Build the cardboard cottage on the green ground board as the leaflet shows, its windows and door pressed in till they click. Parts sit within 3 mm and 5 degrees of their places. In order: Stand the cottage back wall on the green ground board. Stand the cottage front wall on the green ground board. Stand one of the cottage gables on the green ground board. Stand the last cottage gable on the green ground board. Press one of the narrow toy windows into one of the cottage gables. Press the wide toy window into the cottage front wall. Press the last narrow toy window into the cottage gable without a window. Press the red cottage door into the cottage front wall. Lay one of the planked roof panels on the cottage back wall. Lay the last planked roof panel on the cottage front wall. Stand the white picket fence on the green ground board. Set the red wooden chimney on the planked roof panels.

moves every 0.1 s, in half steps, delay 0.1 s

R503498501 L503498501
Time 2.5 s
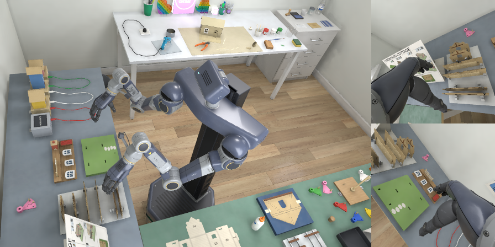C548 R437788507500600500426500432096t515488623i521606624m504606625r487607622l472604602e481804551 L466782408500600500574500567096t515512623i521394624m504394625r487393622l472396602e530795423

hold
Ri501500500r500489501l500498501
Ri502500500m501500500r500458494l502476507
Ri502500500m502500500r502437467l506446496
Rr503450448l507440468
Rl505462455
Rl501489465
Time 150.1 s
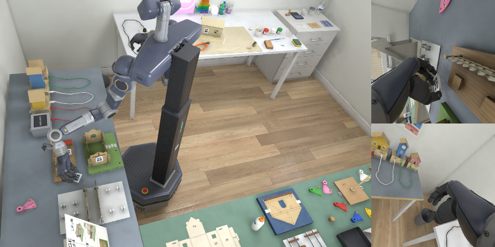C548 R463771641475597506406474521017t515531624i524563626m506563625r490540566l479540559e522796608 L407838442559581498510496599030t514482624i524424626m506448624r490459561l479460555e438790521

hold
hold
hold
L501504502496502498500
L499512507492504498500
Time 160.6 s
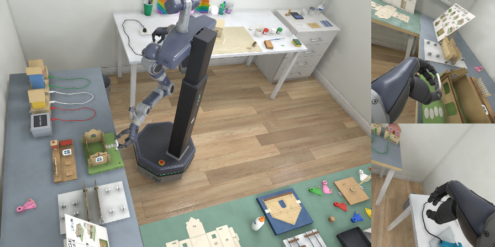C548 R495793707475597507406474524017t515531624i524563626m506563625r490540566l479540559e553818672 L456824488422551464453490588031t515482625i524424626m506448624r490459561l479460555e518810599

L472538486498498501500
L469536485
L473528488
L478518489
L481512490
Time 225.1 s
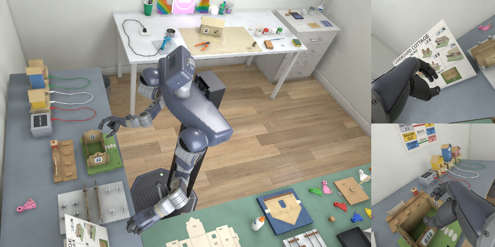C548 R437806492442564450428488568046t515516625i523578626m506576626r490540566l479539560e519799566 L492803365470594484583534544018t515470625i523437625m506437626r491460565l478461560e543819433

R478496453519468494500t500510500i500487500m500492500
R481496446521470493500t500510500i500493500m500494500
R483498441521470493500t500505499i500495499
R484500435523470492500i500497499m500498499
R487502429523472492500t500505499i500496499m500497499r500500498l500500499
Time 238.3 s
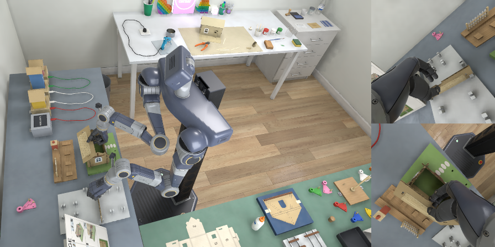C548 R421816482429564471556576533000t515538624i524553625m506552626r490542558l478541552e512773455 L444820410500600500595500532018t515470625i523437625m506437626r491460565l478461560e529817425

R501500502495500498500
R502500503494500497500
R502502503
hold
hold
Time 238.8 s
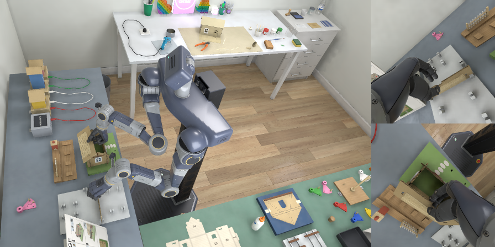C548 R421816482430564469557577530000t515538624i524553625m506552626r490542558l478541552e510772454 L444820410500600500595500532018t515470625i523437625m506437626r491460565l478461560e529817425

R504502502
R506504503
R506506503
R507508505
R509508504t500507498m500495498
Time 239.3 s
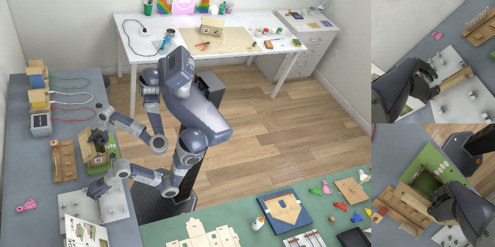C548 R422817482430564469557577530000t515538624i524553625m506552626r490542558l478541552e511773455 L444820410500600500595500532018t515470625i523437625m506437626r491460565l478461560e529817425

R509508504
hold
hold
R501500502
hold
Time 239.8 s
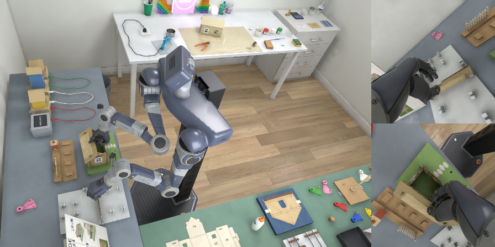C548 R423819483430564469557577530000t515538624i524553625m507552626r490542558l478541552e512773455 L444820410500600500595500532018t515470625i523437625m506437626r491460565l478461560e529817425

Rt500506498i499498499m499497498 L501502502
Rt500502500i500499500m500499500 L499514498
Rt500499500i500501500m500501500 L497528495
Rt500498500i500502500m500502500 L498534497501502502500
Rt500497500i500504500m500503500 L500534500
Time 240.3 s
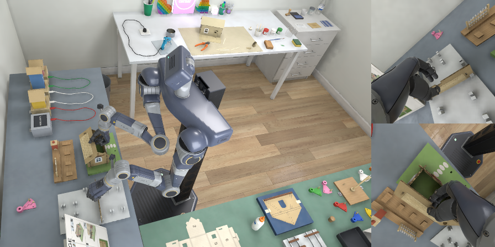C548 R423819483430564469557577530002t515536624i524554625m507553626r490542558l478541552e512773455 L444825409500600500595500532018t515470625i523437625m506437626r491460565l478461560e532818425

Rt500496500i500505500m500504500 L501532502
Rt500495500i500507500m500509500r500498503l500499503 L501528502
Rt500497500r500497504 L501516502
Rt500499500m500505499
Rr500499503l501498503
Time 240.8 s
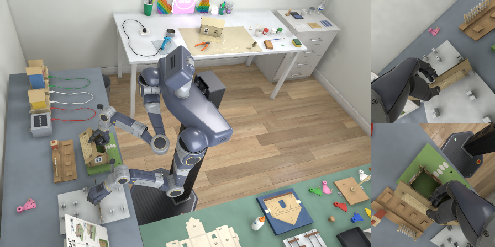C548 R423819483430564469557577530016t515531624i524562625m507562626r490540561l478540555e512773455 L444832409500600500595500531018t515470625i523437625m506437626r491460565l478461560e536818426

Lt500495500i500503500m500505500
Rr500500502l501499503 Lt500494500i500504500m500506500
Rr500500502 Lt500494500i500504500m500506500
Lt500495499i500504500m500506499
Rr500501501l500501501 Lt500495500i500504500m500506500
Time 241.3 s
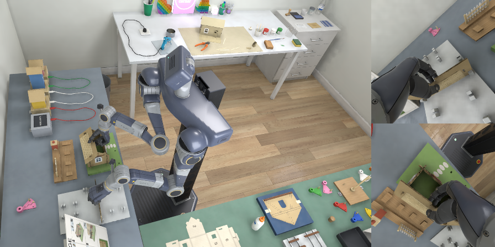C548 R423819483430564469557577530016t515531624i524562625m507563625r490539565l479538558e512773455 L444832409500600500595500531006t515463624i523441625m506444626r491460565l478461560e536818426

Rr500501501 Lt500496500i500505500m500505500
Rr500501501l500501501 Lt500501500i500505500m500500499
Li500505500m500499499
Lt500495499i500500499m500503499
Lt500489498i500501499m500506499r500500499l501500498
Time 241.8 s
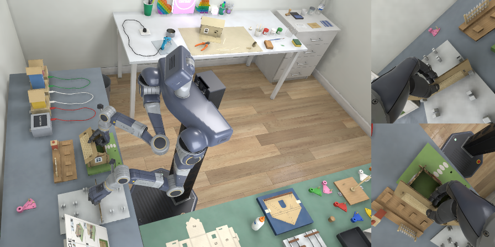C548 R423819483430564469557577530016t515531624i524562625m507563625r490540566l478539560e512773455 L444831409500600500595500531002t515463625i524447626m506446625r491460565l478461560e536818426

Lt501489497r500500497
Li499503499l501500497
Lt501492497m499506497r499500497
Lr499500497l500500498
Lr500500497l500500498
R504498502
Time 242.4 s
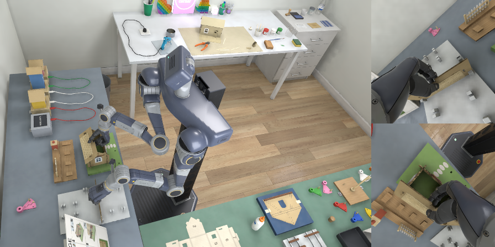C548 R423819483430564469557577530016t515531624i524562625m507563625r490540566l479539560e512773455 L444831409500600500595500531000t515461625i523446625m506447626r490460561l479461555e536818426

R514488508 Lr500499498l501499498
R524474514
R527458524
R519448530499502498500t500498500i500502500m500502500 Lr500499498l500499499
R504448528496508493500
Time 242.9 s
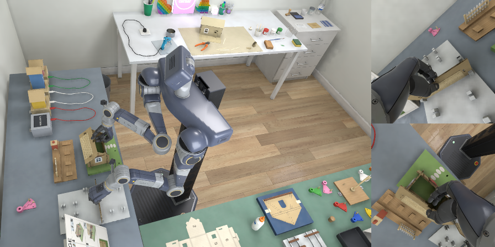C548 R428810487430565469557576529017t515531624i524563625m507563625r490540566l479539560e513770454 L444831409500600500595500531000t515461625i523446625m506447626r490459558l479459553e536818426

R490454519497516490500
R485472506496520489500
R487490493496520489500
R489498485495522487500
R489502481496526484500
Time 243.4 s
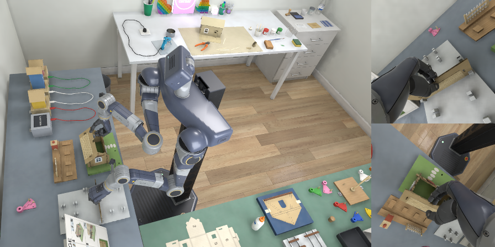C548 R425804488433571478570570515020t515529624i524564625m507565625r490540566l479539560e501762449 L444831409500600500595500531000t515461625i523446625m506447626r490458557l479459553e536818426

R486504480495530482500
R485502478494532481500e461444488
R485502478494532481500e462444489
R485502478492530482500
R486502480494530481500
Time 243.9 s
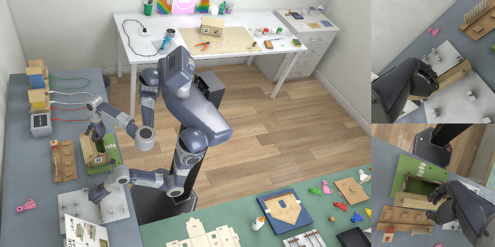C548 R421806483443582492582556489020t515529624i524564625m507565625r490540566l479539560e492751447 L444831409500600500595500531000t515461625i523446625m506447626r490458557l479459553e536818426

R486502480494530481500e454460501
R486502480494530481500e456448500
R485500478492530482500 Lm500507497
R485500481494530481500
R486500483493530479500e450466510
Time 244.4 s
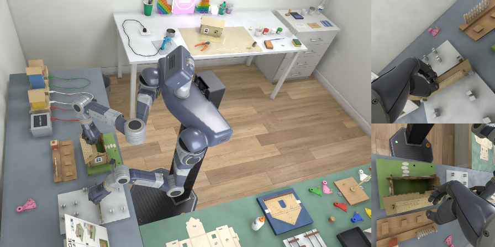C548 R417807477458591502584539462020t515529624i524564625m507565625r490540566l479539560e480741448 L444831409500600500595500531000t515461625i523446625m507447626r490458557l479459553e536818426

R486500480493530479500e451454514 Le498502501
R486500480494530481500
R487500482494530481500 Li500501500
R487500482493530479500
R487500485493530479500e455470521
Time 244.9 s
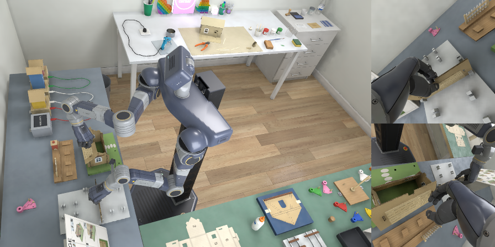C548 R414807472478597505575520437020t515529624i524564625m507565625r490540566l479539560e468734451 L444831409500600500595500531000t515461625i523446625m507447626r490458557l479459553e536818427

R487500485493530479500e452466525
R488500484491530480500
R488500484493530479500 L503496501
R489498485493530479500 L503482501
R489498485493528479500 L500464500
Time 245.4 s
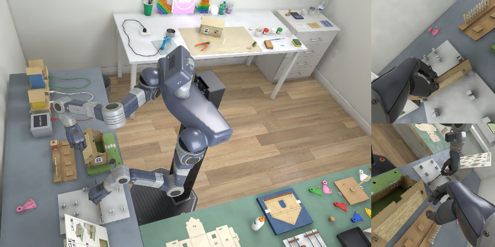C548 R411807467500600502556502417020t515529624i524564625m507565625r490540566l479539560e457729457 L444830409500600500595500531000t515461625i524446625m507447626r490458557l479459553e535818426

R489500485493528479500 L501448502
R490500487493530479500 L499438503498498501500
R490498487492530477500 L488436507498494504500
R490498487492528477500 L477440513497490506500
R491498489493528479500 L467444519496484509500
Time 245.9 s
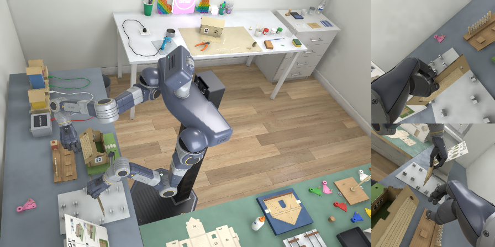C548 R409807462520598492531486406020t515529624i524564625m507565625r490540566l479539560e448729463 L441815410497600499594503535000t516461625i524445626m507448626r490458557l479459553e525816424

R493498488493528479500 L458448524495480512500
R493498488492528477500 L456452525493480513500
R494498490492528477500 L457454522493482513500
R494496490490528478500 L465462520494484510500
R496496489490528478500 L477474513497488506500t499492498i499503499m499505497
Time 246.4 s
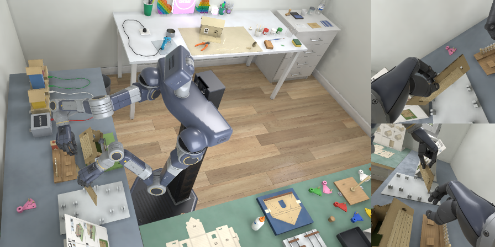C548 R407807459536590477501475403020t515529624i524564625m507565625r490540566l479539560e442729468 L429802416487599492585515550000t516461625i524445626m507448626r490458557l479459553e512812425

R497496490492528477500 L491486508
R497496490492528477500e489512509 L498496501499498503500
R499496489491528475500e491510508
R499496489491526475500e488504511
R500494491489526476500e490500510 L503498501
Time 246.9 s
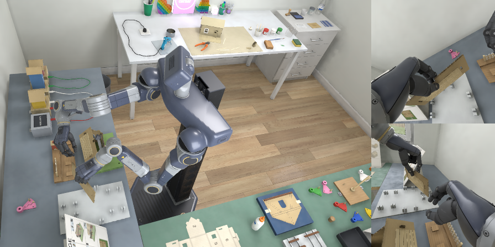C548 R406805455548578459470471409020t515529624i524564625m507565625r490540566l479539560e439730471 L427801417485599491583517552000t516461625i523445626m507448625r490458557l479459553e510811425

R501494493489526476500
R501494493489526476500
R503494494489526476500
R503492494489526476500
R503492494489526476500
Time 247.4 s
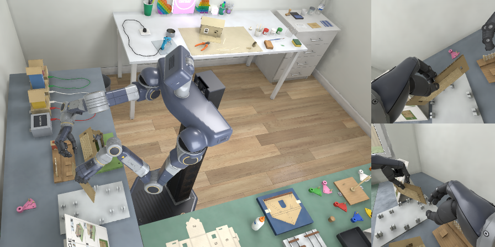C548 R406803452551561439442472423020t515529624i524564625m507565625r490540566l479539560e437729474 L428801417485599491583517552000t516461625i523445626m507448625r490458557l479459553e510811425

R506492494489526476500
R508492493489524476500
R506492494490520478500e502504496
R507492496490518483500e510510485
R513496490491516484500e507510489
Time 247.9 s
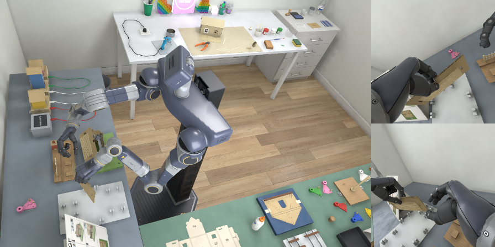C548 R407801450547544423422479440020t515529624i524564625m507565625r490540566l479539560e437729474 L428801417485599491583517552000t516461625i523445626m507448625r490458557l479459553e510811425

R515500482492514486500
R517506477495508491500
R517508474498504497500
R512506481
hold
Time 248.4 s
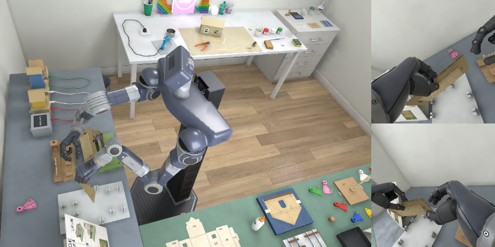C548 R410802444544537418417483447020t515529624i524564625m507565625r490540566l479539560e439729471 L428801417485599491583517552000t516461625i523445626m507448625r490458557l479459553e510811425

R503500501500500500500
hold
R501498502
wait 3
L502500499
hold
hold
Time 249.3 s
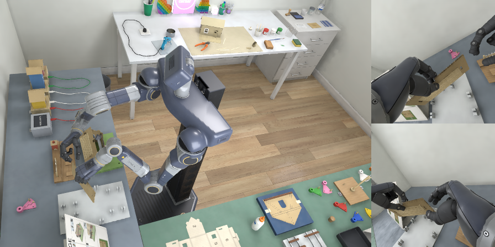C548 R410802444544537418417483447020t515529624i524564625m507565625r490540566l479539560e439729472 L427801417485599491583517552000t516461625i523445626m507448625r490458557l479459553e510811425

hold
R500500496500496500500 L503498501
R497502490500492500500
R493504483500488500500e502522492
R492504477500484500500e507534484
R494504473500482500500e505534488
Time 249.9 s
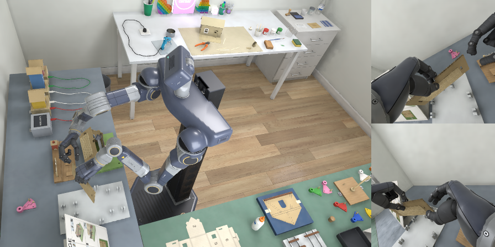C548 R409803442550537422421483441020t515529624i524564625m507565625r490540566l479539560e440733470 L428801417485599491583517552000t516461625i523445626m507448625r490458557l479459553e510811425

R496506477500486500500
R503506480500492500500
R509506483500496500500 L503498501
R514506485
R513506486
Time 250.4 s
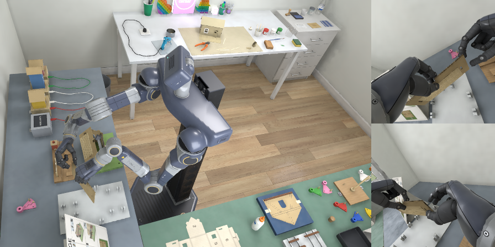C548 R409805436558537427427483434020t515529624i524564625m507565625r490540566l479539560e441736468 L428801417485599491583517552000t516461625i523445626m507448625r490458557l479459553e510811425

R509502492
hold
hold
hold
R500498500
Rt500505500i500496500m500496500
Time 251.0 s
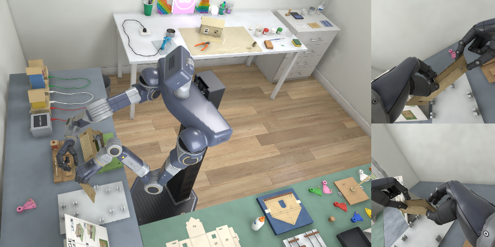C548 R411805435558537427427483434020t515529624i524564625m507565625r490540566l479539560e441736468 L428801416485599491583517552000t516461625i523445626m507448625r490458557l479459553e510811425

R500500500i500495500
Rt500505500i500495500m500495500
Rt500505500i500495500m500495500
Rt500505500i500495500m500495500
Rt500505500i500494500m500495500
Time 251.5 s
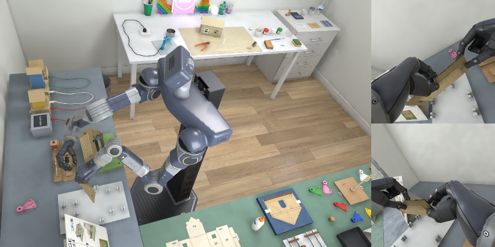C548 R410805434558537427427483434007t515536625i524558626m507558625r490540566l479539560e441736468 L428801416485599491583517552000t516461625i523445626m507448625r490458557l479459553e510811425

Rt500505500i500494500m500495500
Rt500502500m500495500
Rt500504498i499498499m499499499
Rt501509496i498497498m499498498r500500498l500500498
Rt501513496i498496498m499497498r500500497l501500497
